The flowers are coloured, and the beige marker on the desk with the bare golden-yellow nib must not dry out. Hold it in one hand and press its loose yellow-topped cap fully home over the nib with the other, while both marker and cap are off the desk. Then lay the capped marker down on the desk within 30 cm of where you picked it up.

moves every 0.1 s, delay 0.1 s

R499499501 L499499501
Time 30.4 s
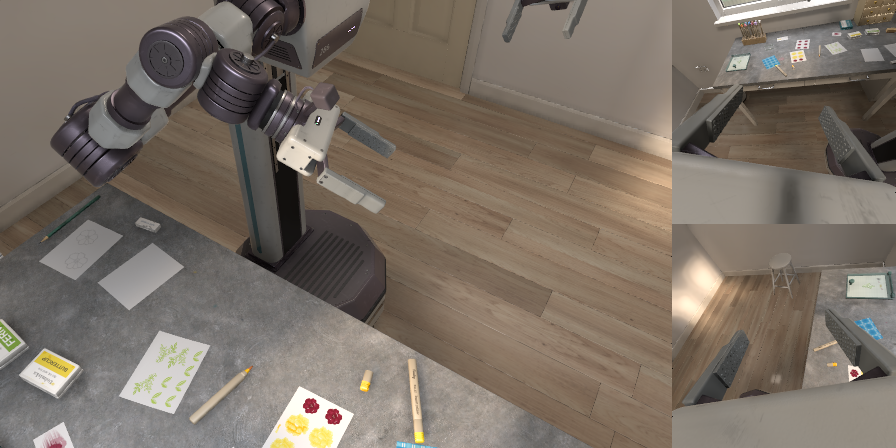C547 R519621384584551484480501402104e412621403 L594618478457543420428536559104e605617586

hold
Re504503498
hold
R500499502500500500460e505504497 L499500501500500500460
R505501502503498499460e503502498 L495504499501499503460
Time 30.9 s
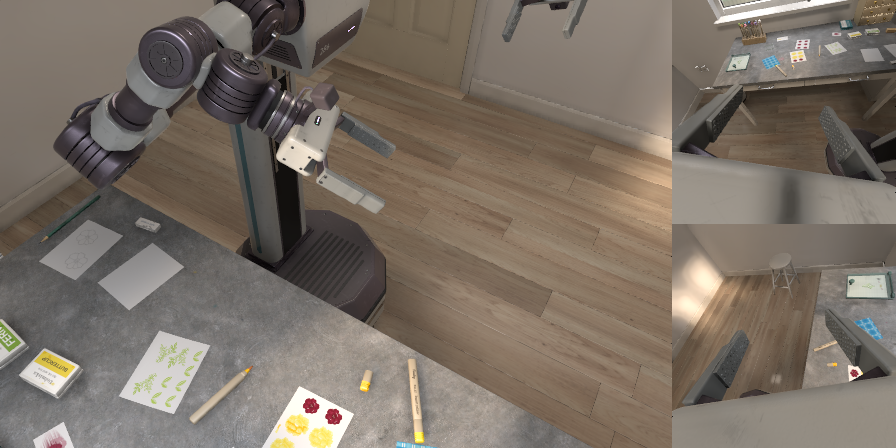C547 R518621384584551484480501402104e413622403 L594618478457543420428536559104e605617586

R510503502506496497460e504503498 L488508495503497507460
R517507501511494495460e502501499 L481513490506496511460
R522510500514492493460e504503498 L475517486508494515460
R525515495516492492466e504502498 L472520484508494517466
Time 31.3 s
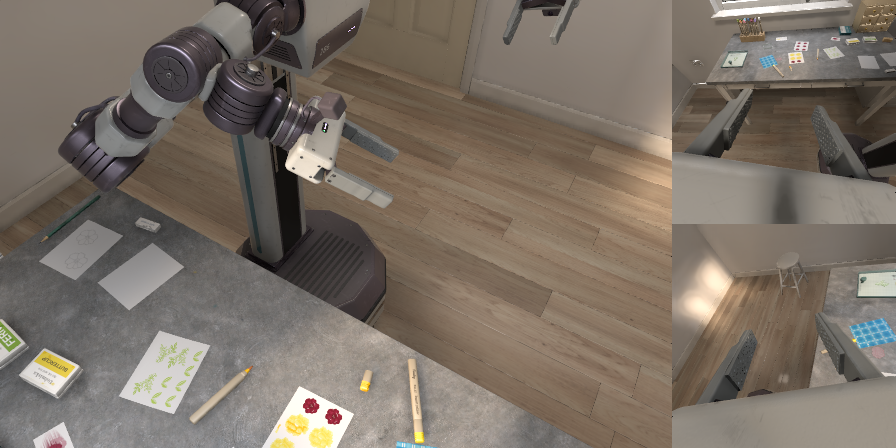C547 R523623384587549492485510402074e414623402 L590622476456543421423527557074e605620584

R525519490517492491500e505503498 L471521484508494517500
R521527482516493490500e505501497 L471520485508493517500
R516534474514494490500 L470520485509493517500
R507541469510497491500 L470520485509493517500
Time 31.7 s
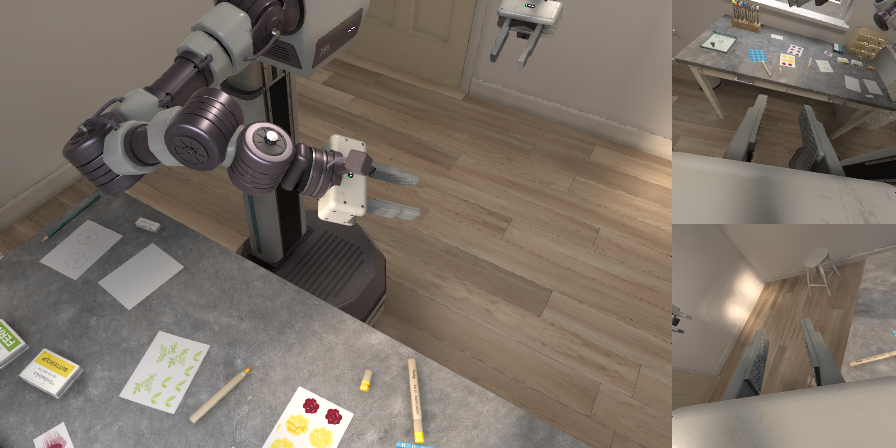C547 R533630380592538512499533406039e416624401 L579630469453542422414502552040e605628579

R500544467506498492500 L471520484509494517500
R491546469502499494500 L472520485508494518500
R484547472499499497500 L472520485508493518500
R478547476496499499500 L472520485509493517500
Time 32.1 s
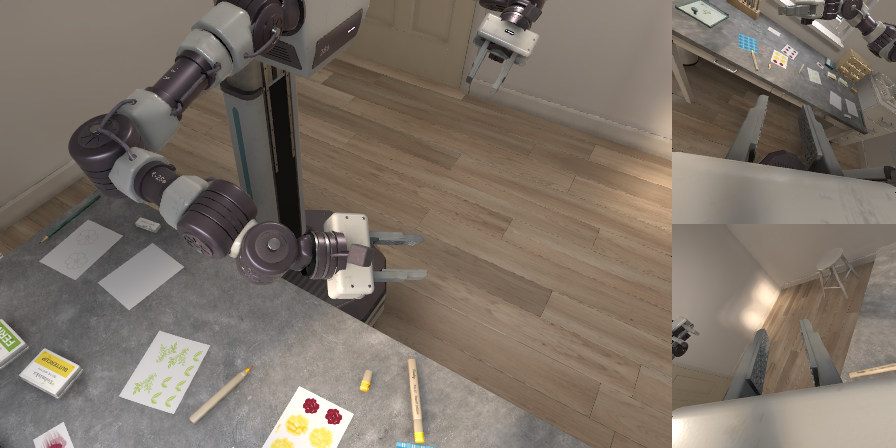C547 R534648367594527520507542409040e419623400 L567638462451540423413474542040e603637572

R474547479494499500500 L471520485509493517500
R468546482492498501500 L471520484508494517500
R463544486490496503500 L471520484508494517500
R458540489488494504500 L472520484509494517500
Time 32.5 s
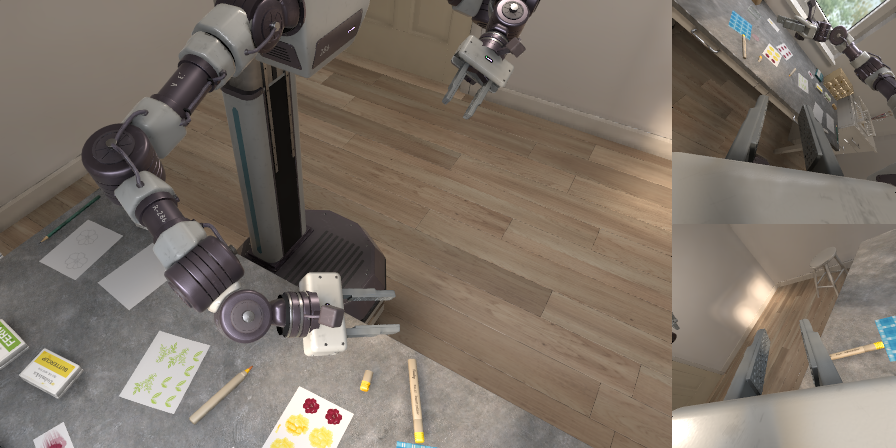C547 R523668357594528520509535407040e422627399 L556647455449537423419449530040e600646565

R455538492488493506500 L472519485509493517500
R453534497488491507500 L473519485508493516500
R452530500487490508500 L473519486508493516500
R453525503488489508500 L475518486508494516500
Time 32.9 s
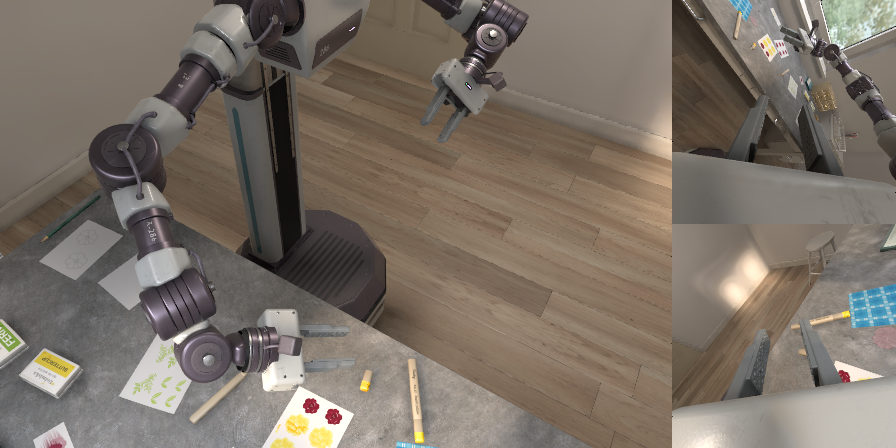C547 R506684353590538524517521404040e424625397 L544655448447534422431429515040e594656558

R455522505489489509500 L476517487507494515500
R458518506490489509500 L478516487507495514500
R460515507491489509500 L479515488507495513500
R462512507492489509500 L479514489506495512500
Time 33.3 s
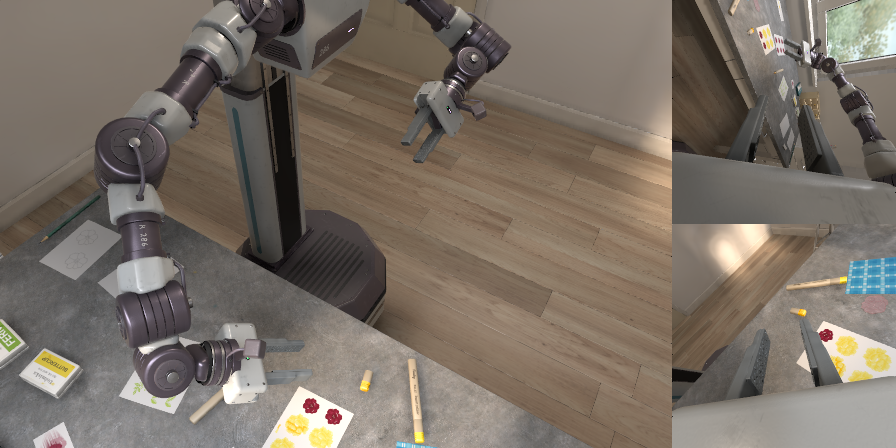C547 R488693353581551529530508405040e427620395 L535662442447531422447415502040e587665552

R464510507492489509500 L479514489506495512500
R463508507493488509500 L478516488507494514500
R460508507493487510500 L477517487507494515500
R459514507492486511500 L475519485508494516500
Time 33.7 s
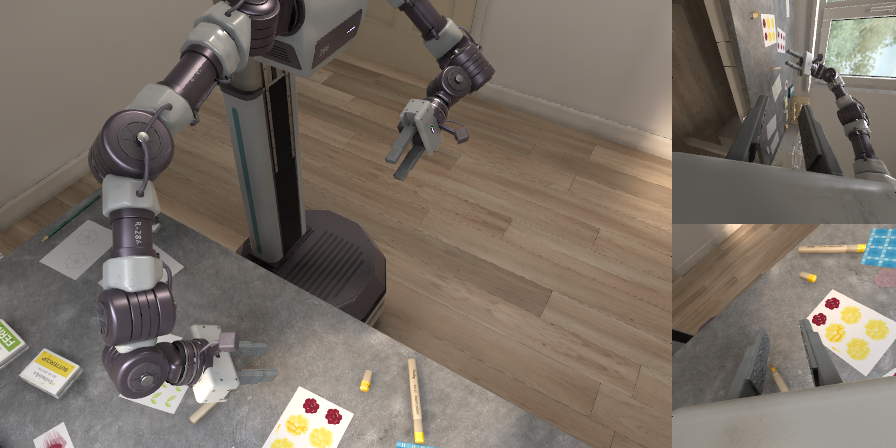C547 R473697355569563534543502410040e429616394 L526668437446529421464407490040e579672548

R463521508492487511500 L474519485508494516500
R478528509495491507500 L476516487507494514500
R494529509498495504500 L482512490506495511500
R501519507 L491506496
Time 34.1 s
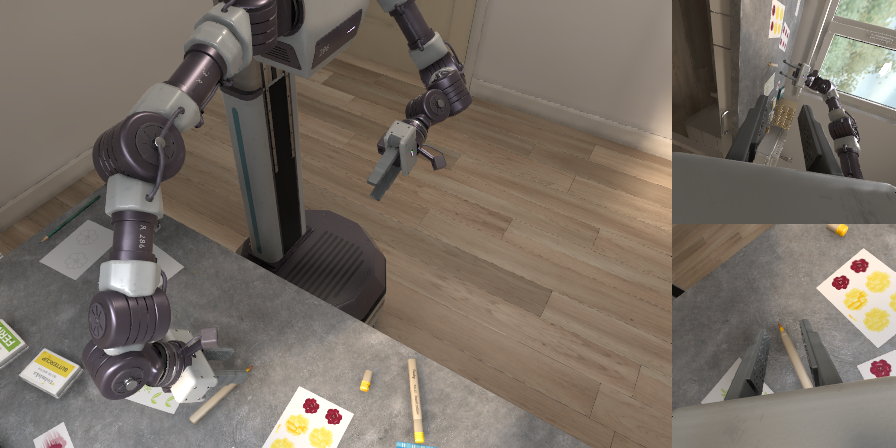C547 R460705357555575538557499418040e432616393 L516676430447526419486404478040e568680544

L498502500
L500499502
hold
hold
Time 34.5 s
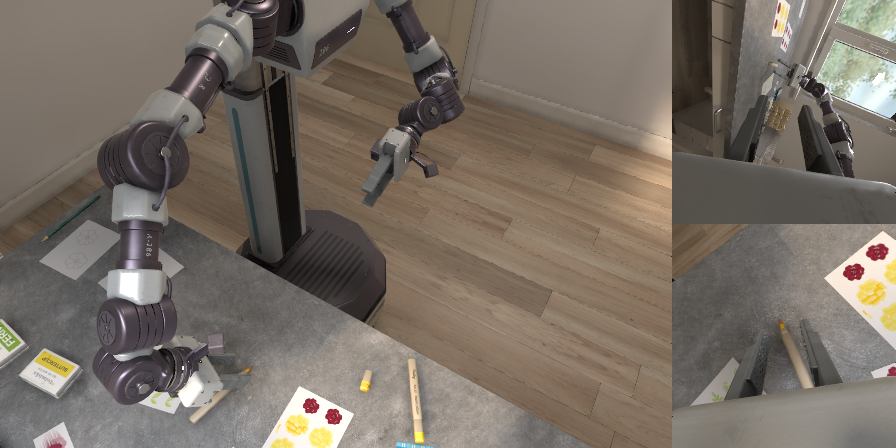C547 R460710358553576539559500419040e433618393 L514678429448526419491404475040e565681543

hold
hold
R500497503 L500499502
hold
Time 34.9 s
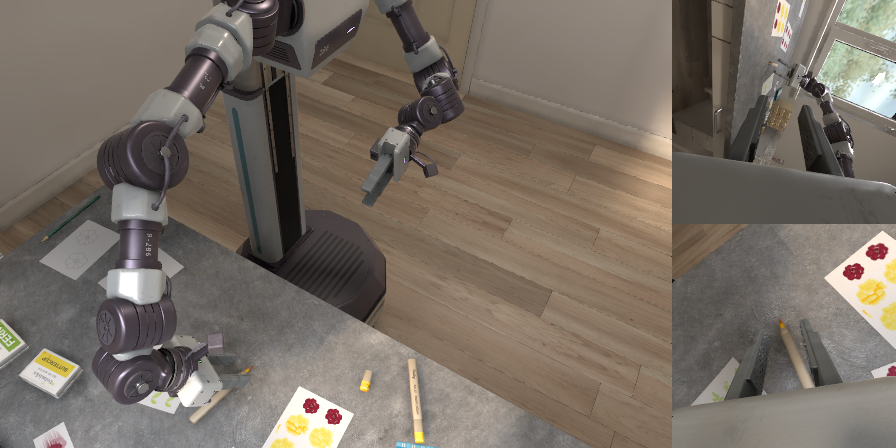C547 R460710358553576538558500419040e433618393 L514678429448526419491404475040e565681543

hold
hold
hold
R500507501500500500497
R500516500500501500491
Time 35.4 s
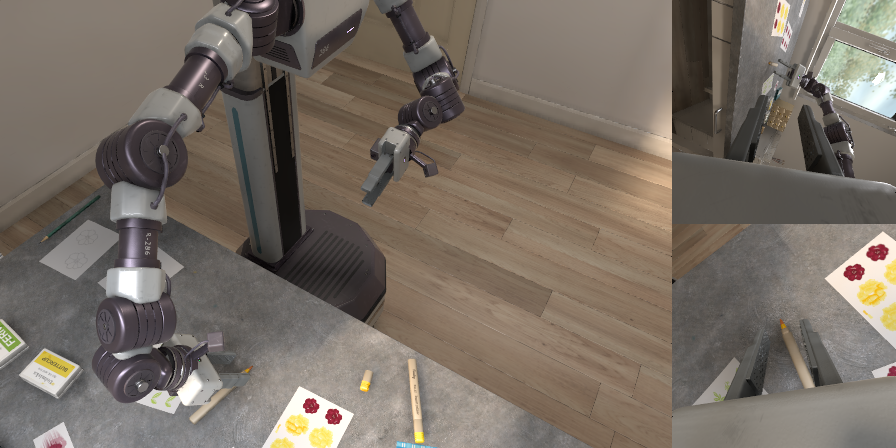C547 R460710358553576538558500419040e432618393 L514678429448526419491404475040e565681543

R500519501
R500513501
R500507502
R499503502
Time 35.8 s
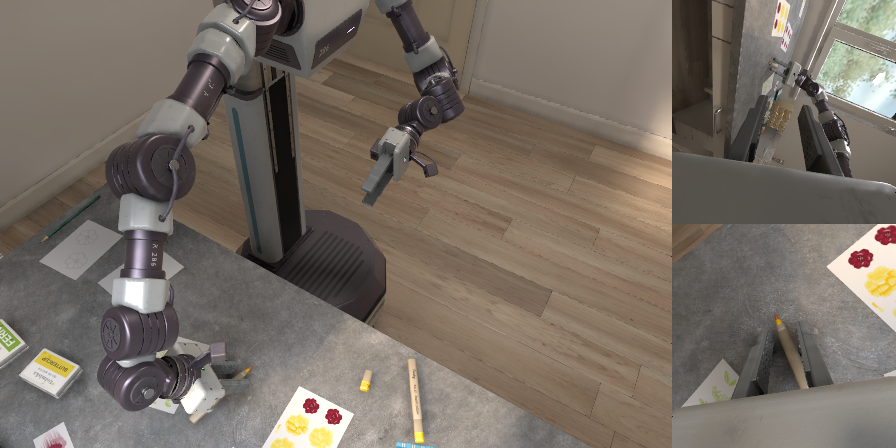C547 R460717358553575538558501418031e434624393 L514678429448526419491404475040e565681543

R500501502
hold
hold
R500500502500500500500
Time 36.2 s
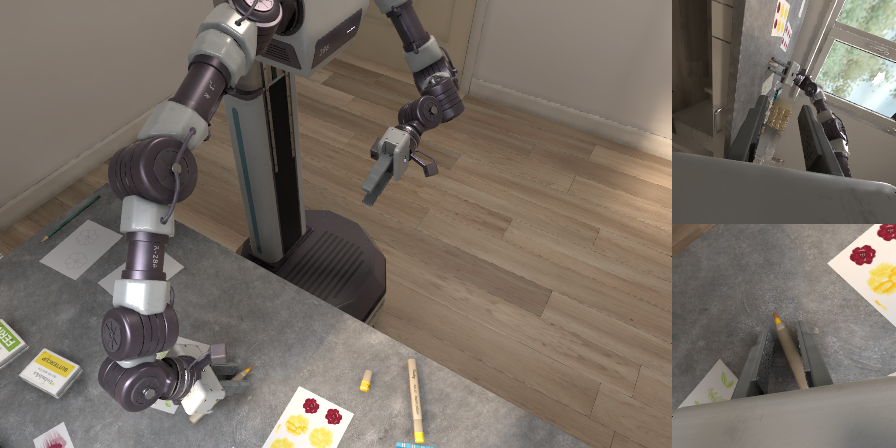C547 R460718358554575538558500418030e434626393 L514677429448526419491404475040e565681543

R500500502500500500490
R500500502500500500490
R500500502500500500490
R500499502500500500476
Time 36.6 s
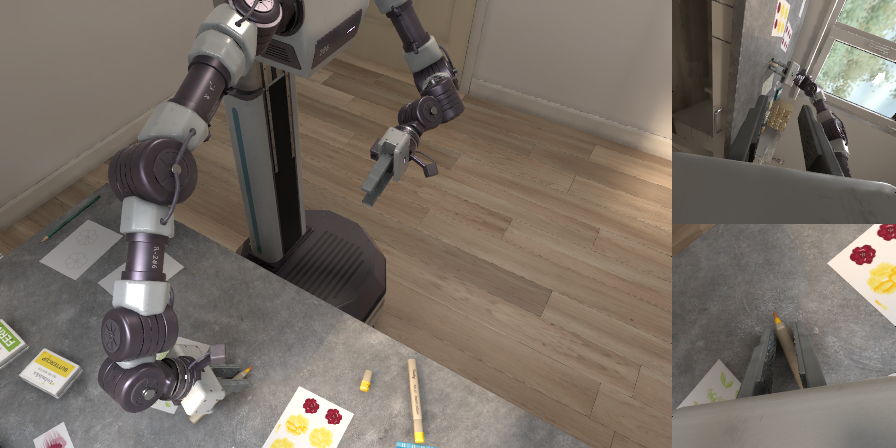C547 R460718358554575538558500418020e434626393 L514678429448526419491404475040e565681543

hold
hold
hold
hold
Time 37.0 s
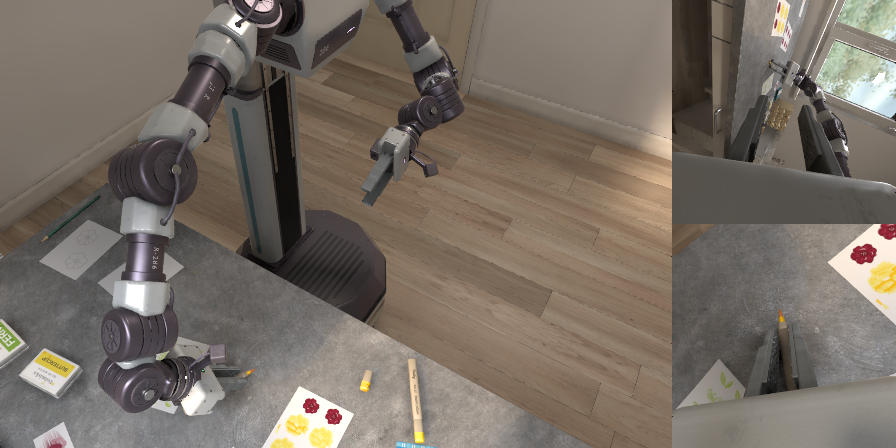C547 R460718358554575538558500418014e434626394 L514677429448526419491404475040e565681543

hold
hold
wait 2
Le504497499
Le513491500
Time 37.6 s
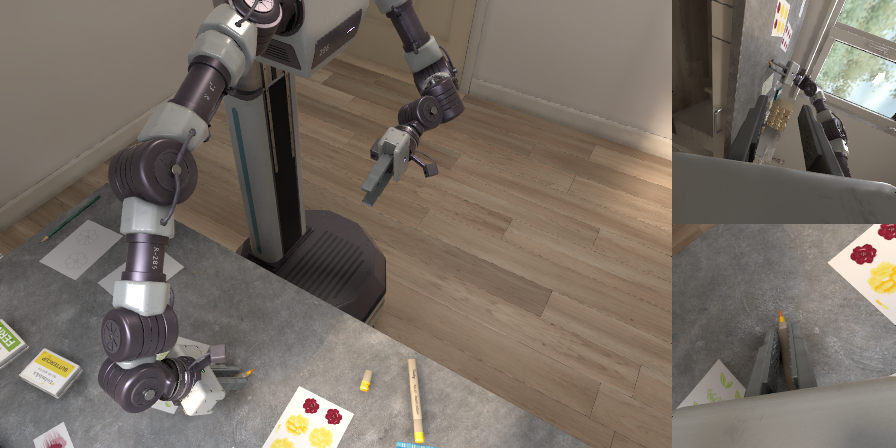C547 R460718358554575538558500418014e434626393 L514678429448526419491404475040e565681543

Le521485499
Le524483499
R500496502 L500499501500500501494e521484498
R500486502502503500500 L498500501e511490497
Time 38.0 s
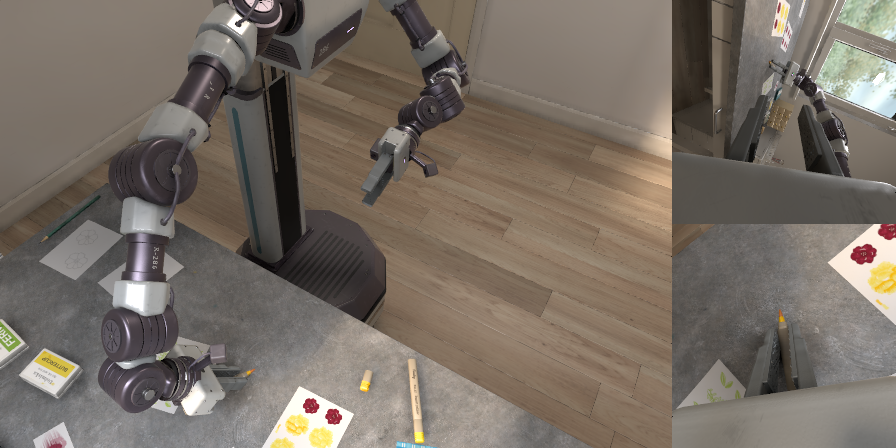C547 R460718358554575538558500418014e434626394 L514678429448526419491404475040e572677544

R501476503505507500500 L496501499501499502500
R503473506509512499500 L493502498501499503500
R505477510512515498500 L492503497502498504500
R506485513513516498500 L492504496502498504500
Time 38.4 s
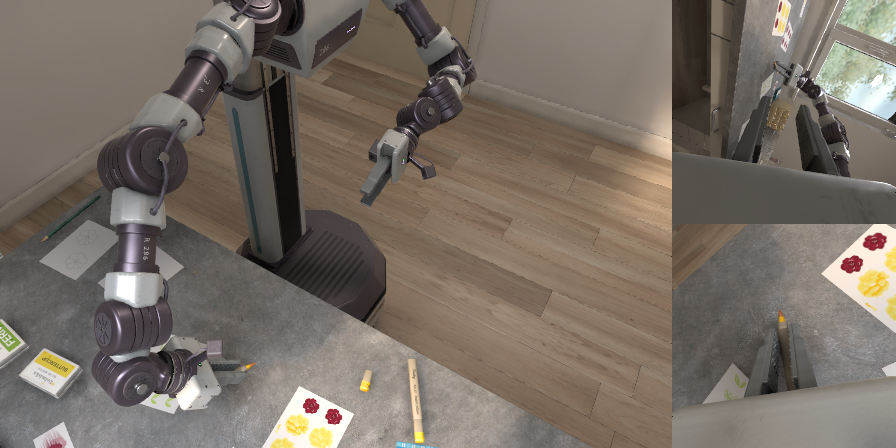C547 R460711359558573538550505414014e431621394 L513678428448526419494404473034e574675543

R506491513512515499500 L492504496502498504500
R506494511510513499500 L493503497501499503500
R505494509508512499500 L495502498501499503500
R505495508508511499500 L496502498501499502500
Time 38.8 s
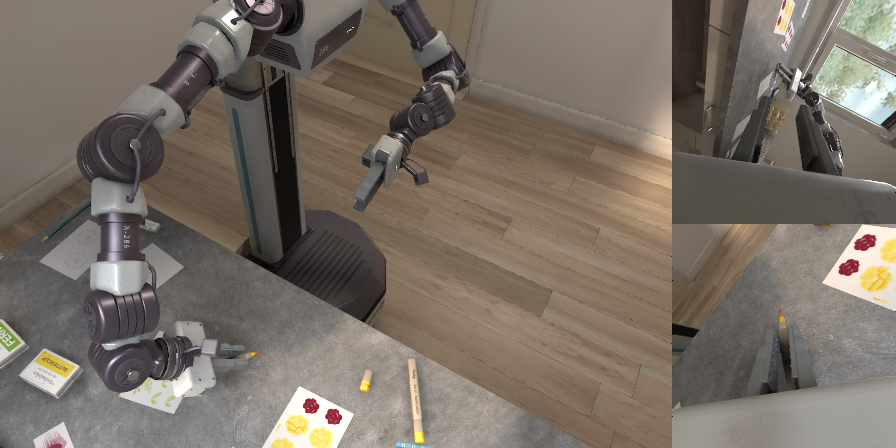C547 R463707363566565536532520407014e422618397 L509680426448525418500404471034e570677541

R505495509508511499500 L495502498501499503500
R505495510509513498500e492505504 L494503498501499503500
R505493511511515498500e493507505 L493503497502499503500
R508490514513517497500e496511504 L492504496502499503500
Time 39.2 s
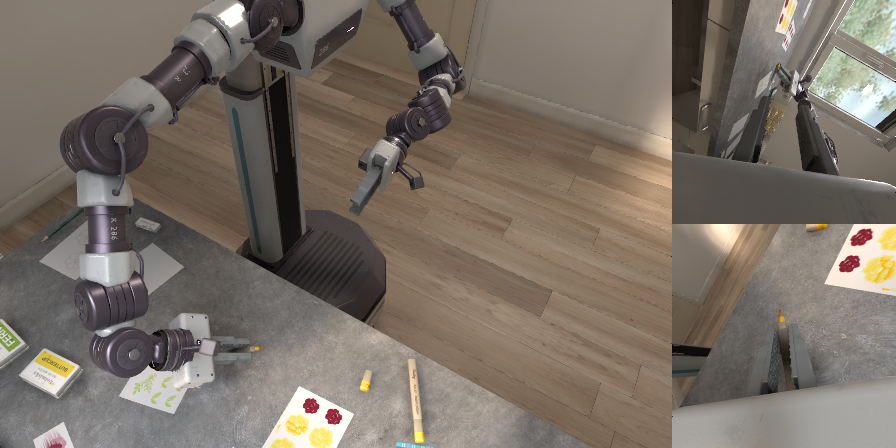C547 R464707365571562533519529406014e417617400 L508681425448524418504405469034e568679541

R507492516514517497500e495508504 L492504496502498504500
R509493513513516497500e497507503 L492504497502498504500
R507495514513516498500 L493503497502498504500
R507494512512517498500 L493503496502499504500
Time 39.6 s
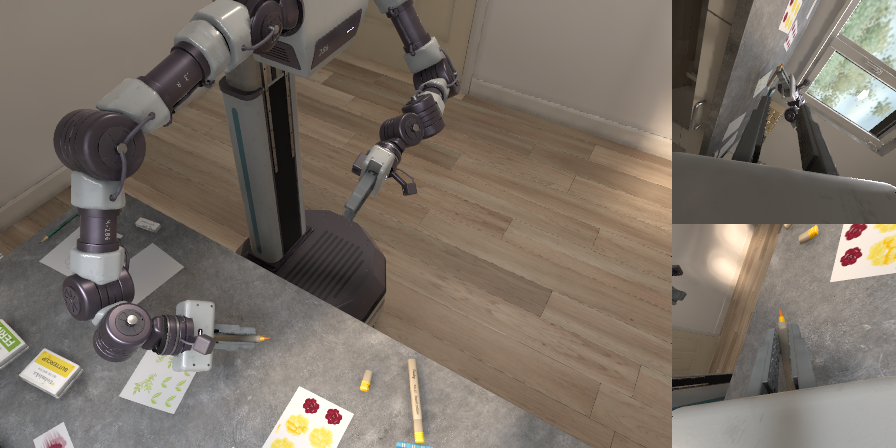C547 R467704370580554526499545411014e415618401 L504683423449524418509406466034e564680539

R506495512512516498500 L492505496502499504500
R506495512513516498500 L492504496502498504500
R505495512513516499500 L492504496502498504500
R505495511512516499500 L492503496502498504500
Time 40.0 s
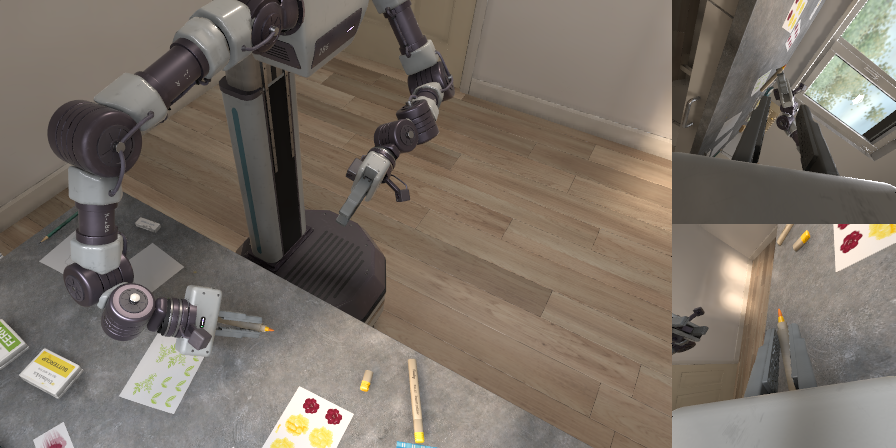C547 R470702374586548516481560422014e414615401 L502685421449524417515408464034e561682538

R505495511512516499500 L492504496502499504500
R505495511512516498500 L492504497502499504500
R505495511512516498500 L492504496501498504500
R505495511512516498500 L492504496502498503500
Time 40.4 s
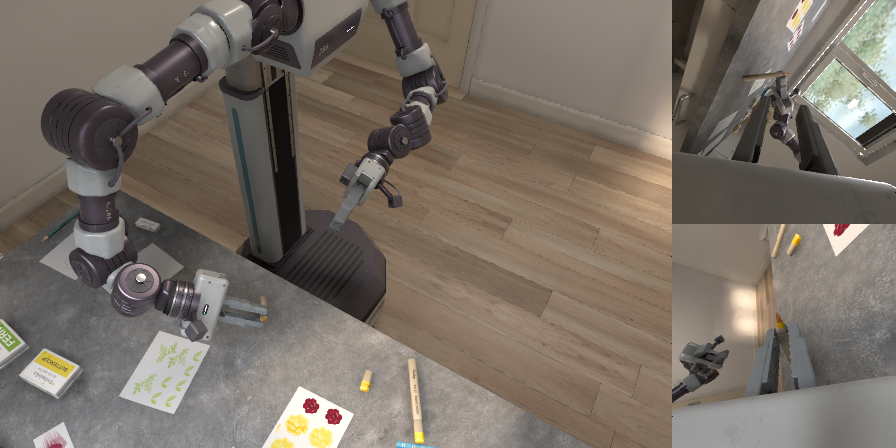C547 R472700378589545504466572440014e414611401 L498687419449523417521410462034e557683536

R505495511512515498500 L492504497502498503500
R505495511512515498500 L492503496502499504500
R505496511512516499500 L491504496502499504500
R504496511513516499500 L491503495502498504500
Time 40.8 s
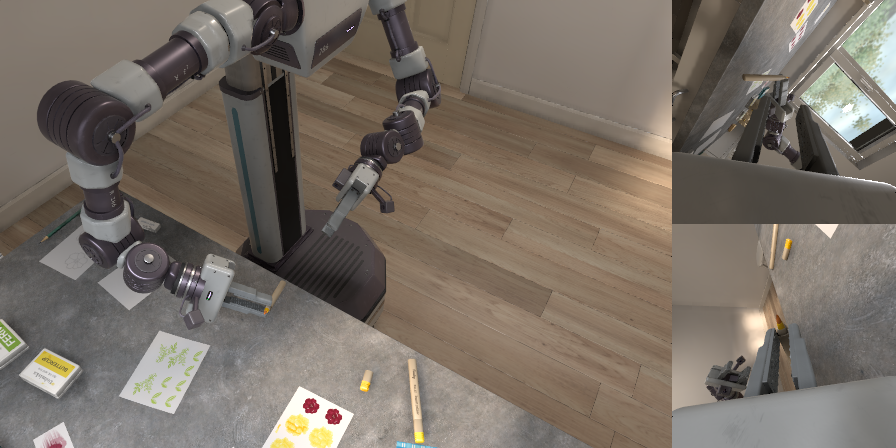C547 R474699382590543492457582462014e414608401 L495689417450523417527412460034e553685535

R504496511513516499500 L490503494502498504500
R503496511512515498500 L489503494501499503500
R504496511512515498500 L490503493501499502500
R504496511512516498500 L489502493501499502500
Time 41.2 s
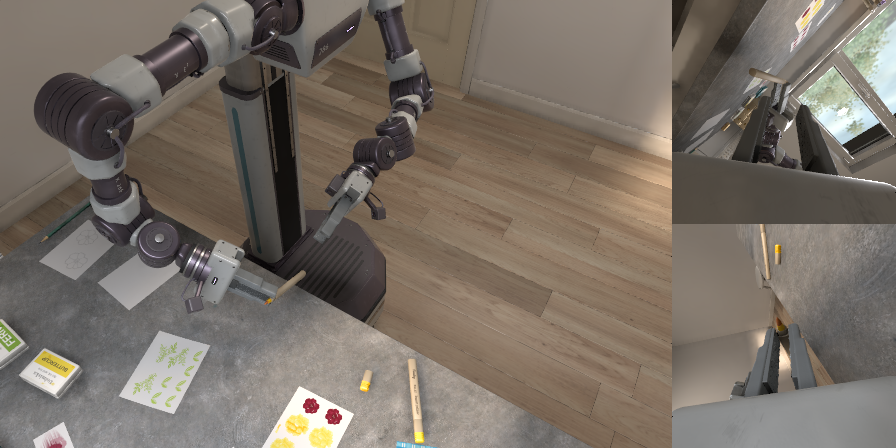C547 R476698386587544479453587487014e414606401 L491690414450523416532415458034e548685533

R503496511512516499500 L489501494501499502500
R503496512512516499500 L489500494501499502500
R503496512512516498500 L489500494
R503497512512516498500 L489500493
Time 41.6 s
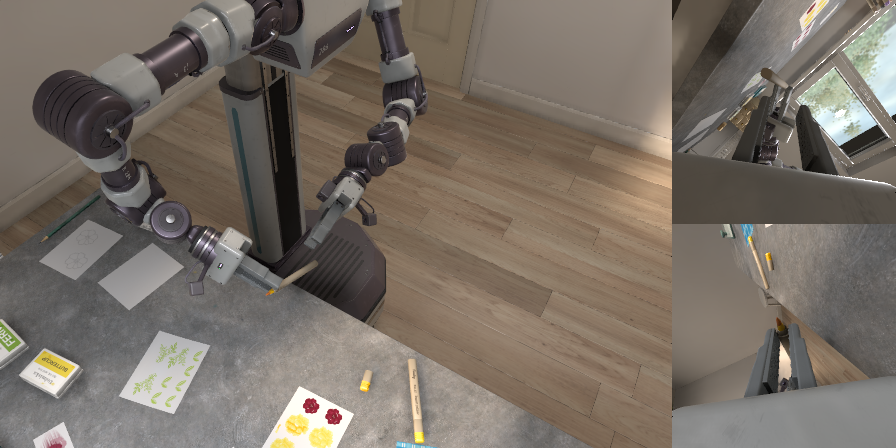C547 R477697390582547468454588513014e414605401 L487691411451522416535417457034e544686530

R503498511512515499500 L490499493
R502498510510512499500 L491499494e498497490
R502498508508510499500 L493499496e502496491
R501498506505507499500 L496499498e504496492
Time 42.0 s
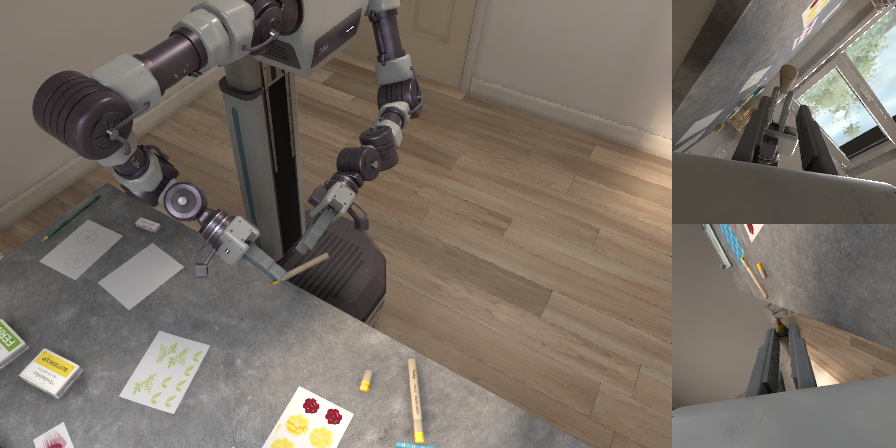C547 R478696394576551460461585535014e414606401 L483691408451523416535417457034e541685526

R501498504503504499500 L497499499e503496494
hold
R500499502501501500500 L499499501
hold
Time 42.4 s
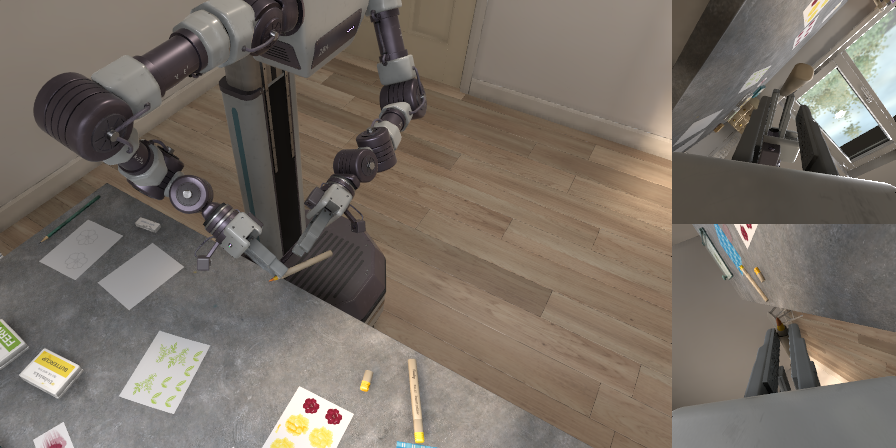C547 R479696395573553457465583543014e414606401 L482691406451523416535417457034e543684524

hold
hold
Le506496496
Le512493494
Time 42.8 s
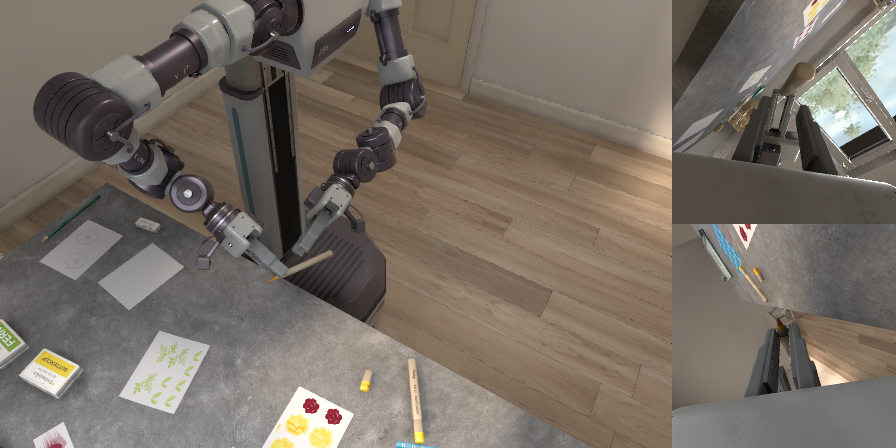C547 R479696396573553457465583543014e414606401 L482691407451523416535417457034e543684525

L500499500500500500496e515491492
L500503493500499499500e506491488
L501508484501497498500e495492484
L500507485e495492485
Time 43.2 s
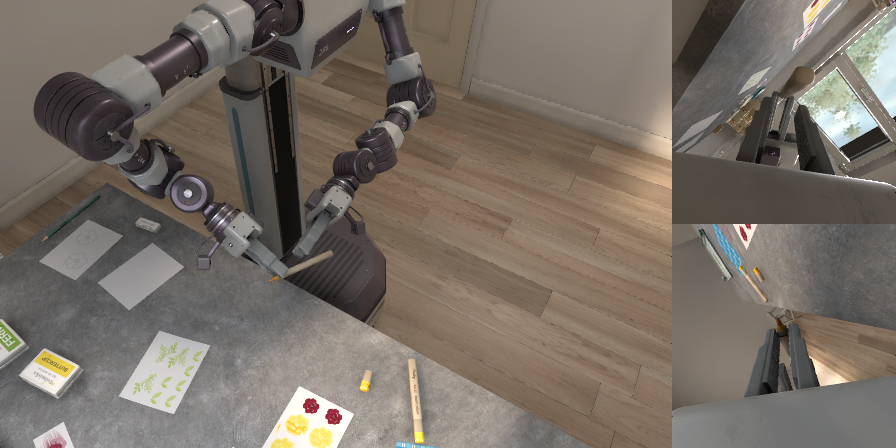C547 R479696396573553457465583543014e414606401 L482692405452523416535417457030e547681522

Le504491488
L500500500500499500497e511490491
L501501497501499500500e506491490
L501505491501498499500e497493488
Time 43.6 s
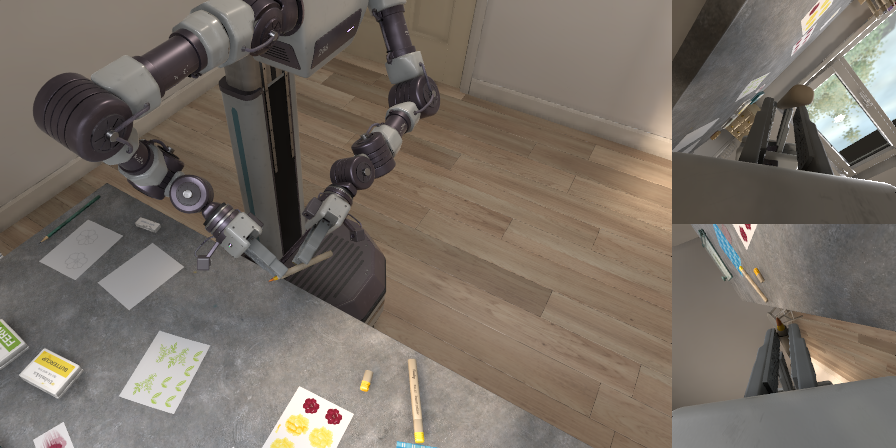C547 R479696395573553457465583543014e414606401 L482694401454524415536417457027e548678517

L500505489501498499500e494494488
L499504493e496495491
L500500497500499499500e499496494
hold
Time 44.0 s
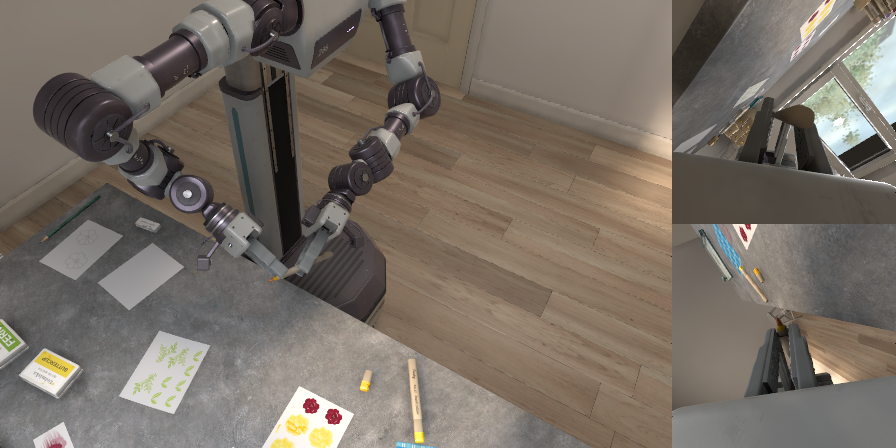C547 R479696395573553457465583543014e414606401 L482696397456526414536417457027e547675513

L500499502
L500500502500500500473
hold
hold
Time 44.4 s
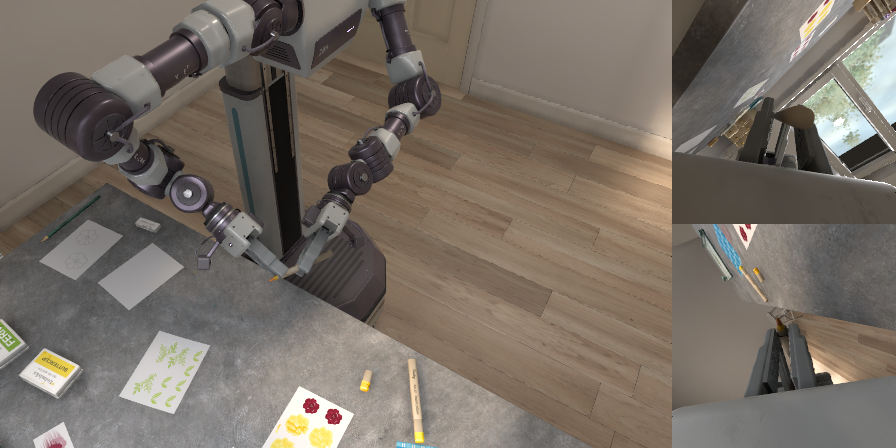C547 R479696396573553457465583543014e414606401 L482696397456526414535417457025e548675513

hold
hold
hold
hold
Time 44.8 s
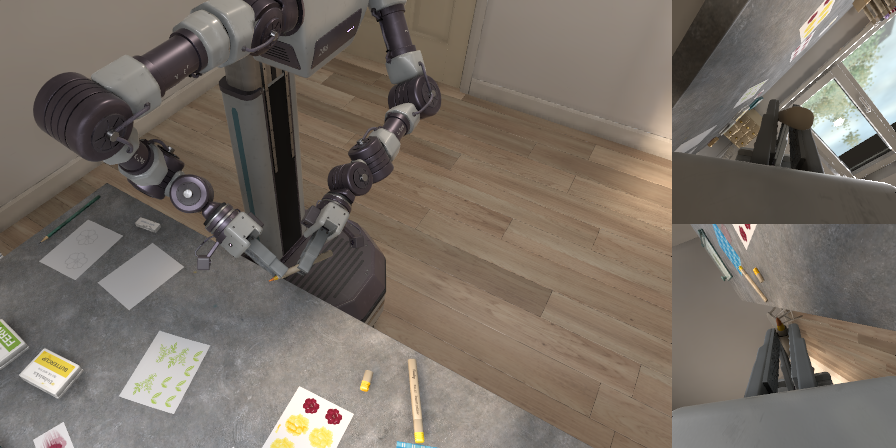C547 R479696396573553457465583543014e414606401 L482696397456526414535417457014e547675513

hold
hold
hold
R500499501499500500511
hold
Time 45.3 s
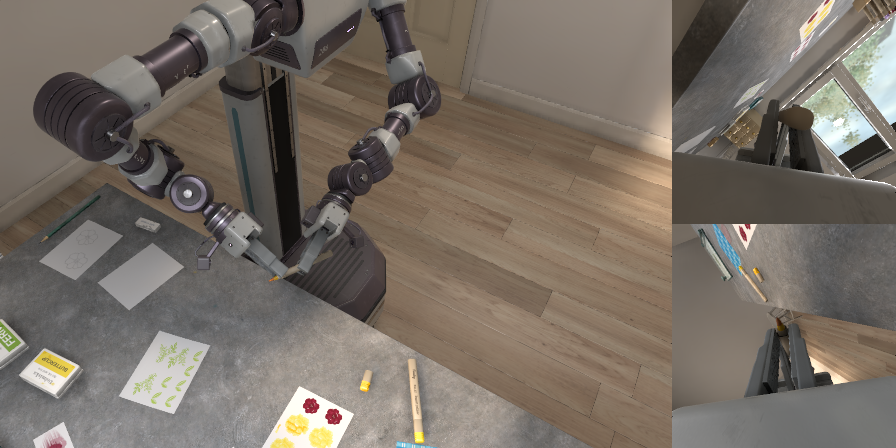C547 R479696396573553457465583543014e414606401 L482696397456526414535417457014e547675513

hold
L500498501
R496497501500500500509
R485493501
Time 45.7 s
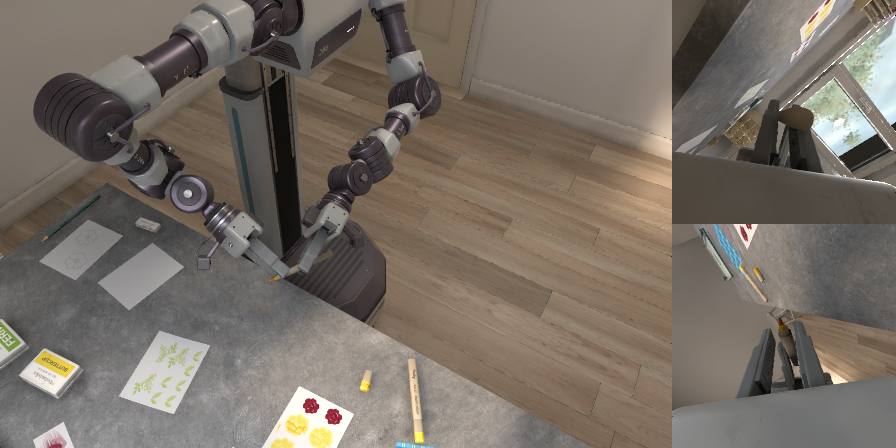C547 R479696395573553457465583543025e414606401 L482696397456526414535417457014e548675513

R474490496499500502500
R466492483498501507500
R467495474497501510500
R480497480497501507500e502479501
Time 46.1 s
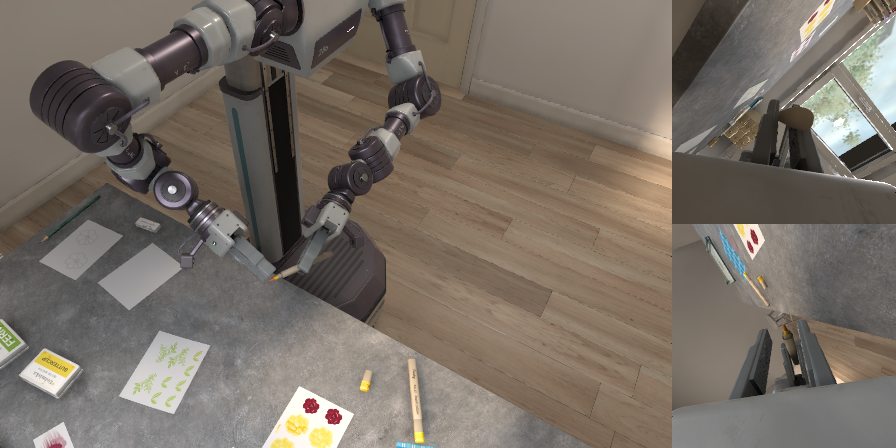C547 R470693393571556456461582542034e415600401 L482696397456526414535417457014e548675513

Re494491505
R499499501e489496507
Re490498507
Re490497507
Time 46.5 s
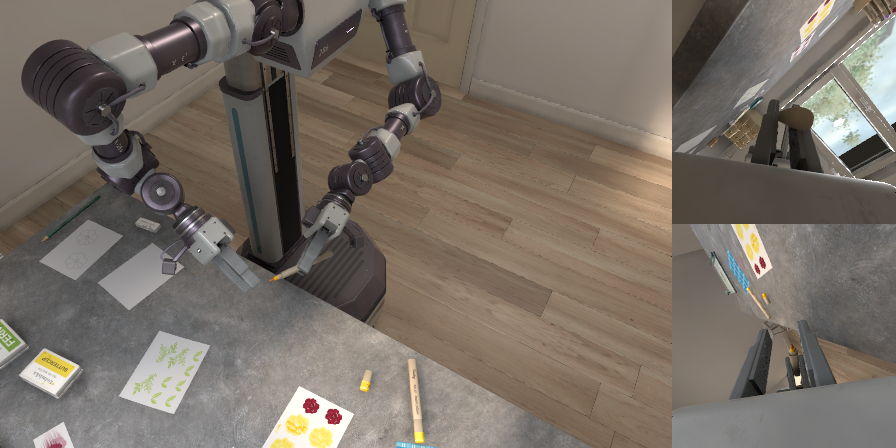C547 R465693387567559454457581540034e414595402 L482696397456526414535417457014e548675513

Re489497508
Re489496508
Re488497509
Re488497509
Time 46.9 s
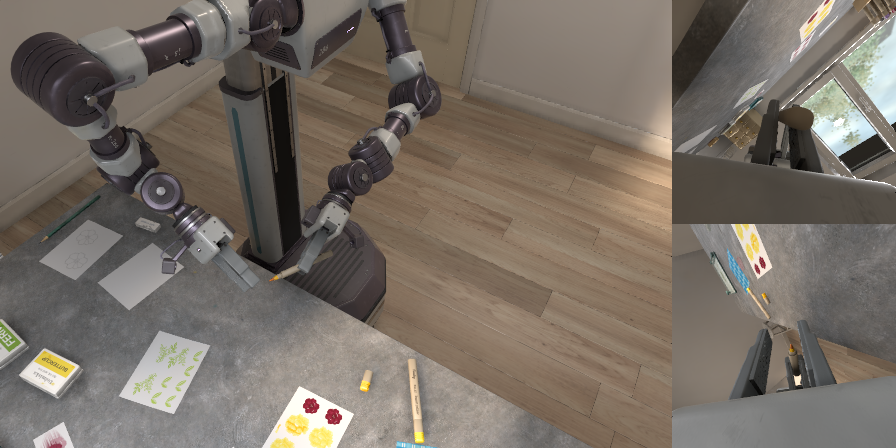C547 R465693387567559454457581540034e410593405 L482696397456526414535417457014e548675513

Re488498510
Re488498510
Re486498512
Re485498513
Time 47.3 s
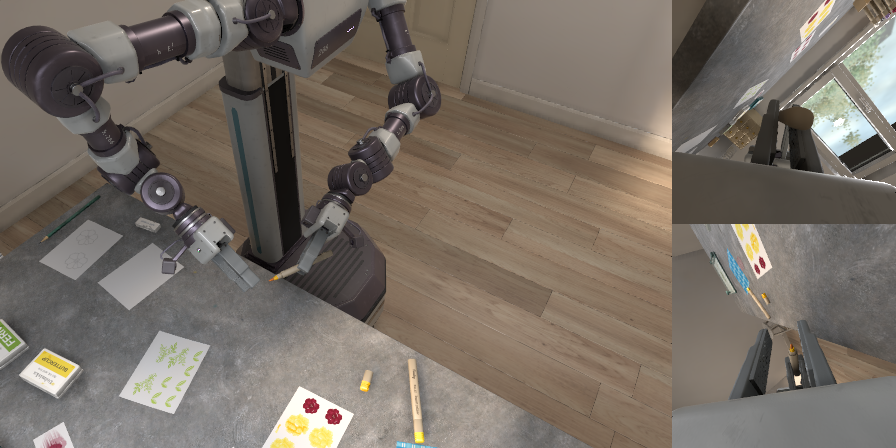C547 R465693387567559454457581540034e405593409 L482696397456526414535417457014e548675513

Re486499513
Re485500515
R501500499500500501506e485500515
R503503481498501507500e493500508
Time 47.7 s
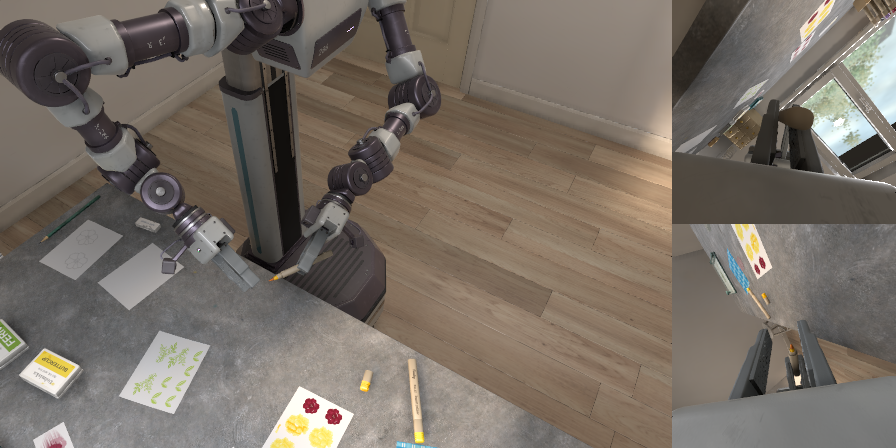C547 R465693387567559454457581540034e399593415 L482696397456526414535417457014e548675513

R506508460496501513500e503499497 L500499501500500499500
R510510446495501518500e511501489 L500500501496503491500
R512510443494502519500e513505485 L500499500490506480500
R514509449494503519500e515513483 L500499501483510468500
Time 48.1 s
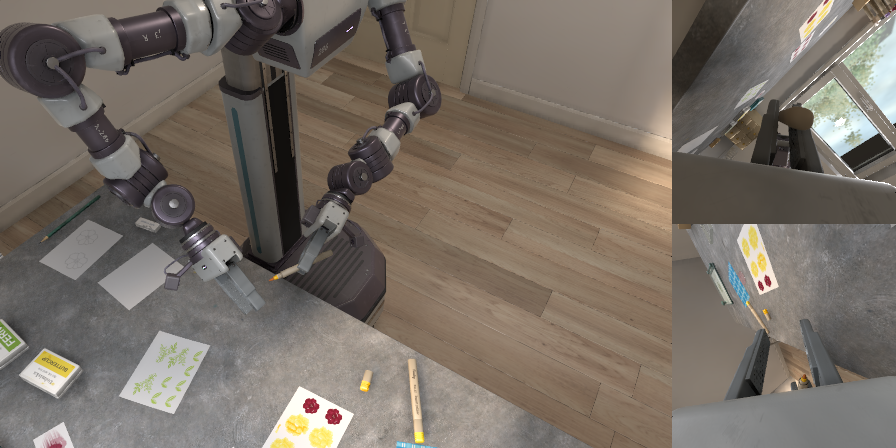C547 R467696374557566451446575537040e399593415 L482696397456527414531415458014e548674512

R517507458494503519500 L499498502478513458500
R523505472494502520500 L500499502476515453500
R527503486494502520500 L500498501476514453500
R531502496494502520500 L500499501476515452500
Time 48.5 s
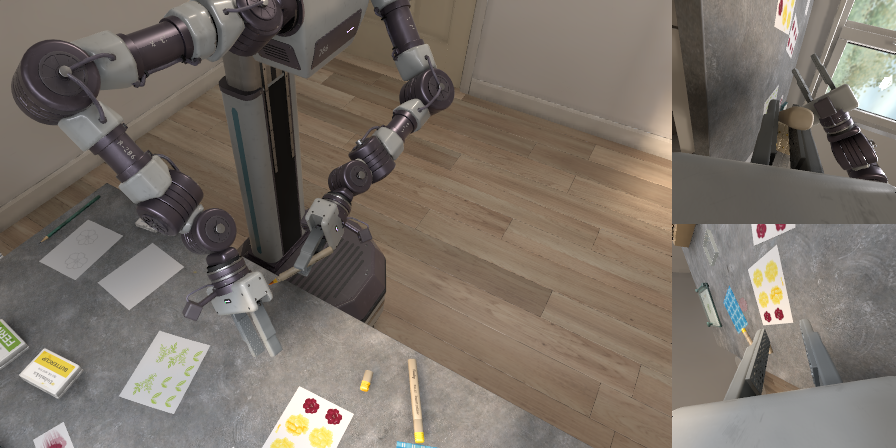C547 R474699356537574443429562534040e405599408 L482696397456526414477404483014e554667507

R532501499493502520500 L499499502475515452500
R532501501493502520500 L500499501476514453500e502483487
R531500501494502519500e568541470 L500499501477514454500e500492494
R525498500495502515500e564530477 L500499501482511464500e498499498
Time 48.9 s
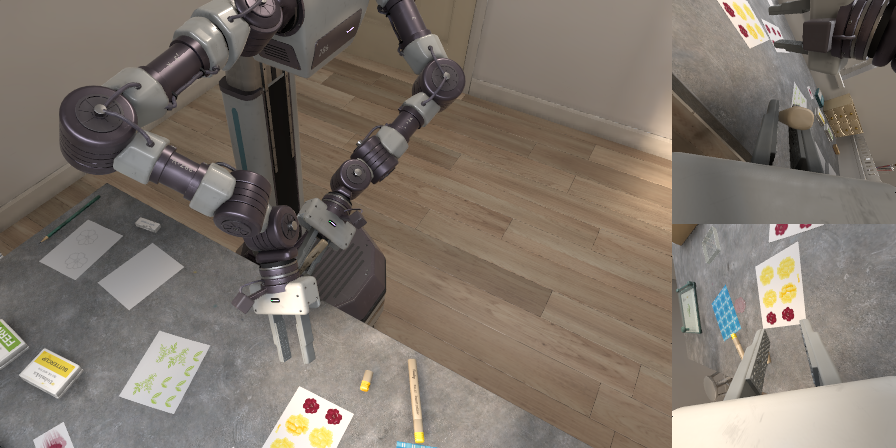C547 R486700354515575436415543531040e420613397 L482696397456526414423440521014e557658501

R518497500496501511500e550517485 L500499502487508475500
R511500503498501508500e540510490 L499499502491505482500e498499499
R510500503498501507500e538504492 L498499502492505484500e498501500
R513502504498501507500e544494490 L499499501492505485500
